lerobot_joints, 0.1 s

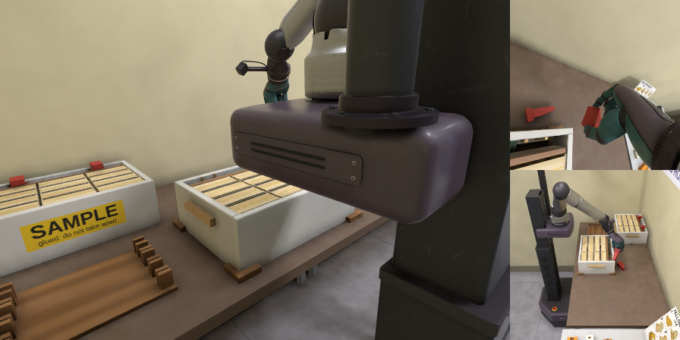R joints 73 48 57 117 67 -39 -92, 488 -234 1011, -3 -13 -99, 87 -48 3, 24, tips 15 20 124, 16 73 125, 6 45 63, -10 43 56, -22 42 51. Torso joints 797. Base. Camera -186 383 1145, 75 -59 -31, -63 -78 -5
{"j1.pos": 72.5, "j2.pos": 47.8, "j3.pos": 56.9, "j4.pos": 116.9, "j5.pos": 66.5, "j6.pos": -38.9, "j7.pos": -92.0, "grip.pos": 25, "thumb_x.pos": 15.4, "thumb_y.pos": 19.9, "thumb_z.pos": 124.1, "index_x.pos": 15.8, "index_y.pos": 72.6, "index_z.pos": 125.4, "middle_x.pos": 6.3, "middle_y.pos": 44.8, "middle_z.pos": 62.8, "ring_x.pos": -10.4, "ring_y.pos": 42.7, "ring_z.pos": 55.7, "little_x.pos": -22.1, "little_y.pos": 42.2, "little_z.pos": 50.8, "t1.pos": 796.8, "forward.pos": 0.0, "left.pos": 0.0, "turn_left.pos": 0.0}

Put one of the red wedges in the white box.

{"j1.pos": 73.6, "j2.pos": 48.9, "j3.pos": 63.0, "j4.pos": 121.5, "j5.pos": 70.6, "j6.pos": -35.4, "j7.pos": -86.5, "grip.pos": 9, "thumb_x.pos": 16.2, "thumb_y.pos": 40.4, "thumb_z.pos": 119.4, "index_x.pos": 17.3, "index_y.pos": 51.9, "index_z.pos": 119.4, "middle_x.pos": 6.3, "middle_y.pos": 44.9, "middle_z.pos": 62.7, "ring_x.pos": -10.6, "ring_y.pos": 42.9, "ring_z.pos": 55.4, "little_x.pos": -21.7, "little_y.pos": 42.1, "little_z.pos": 50.8, "t1.pos": 796.7, "forward.pos": -0.1, "left.pos": 0.0, "turn_left.pos": 0.0}
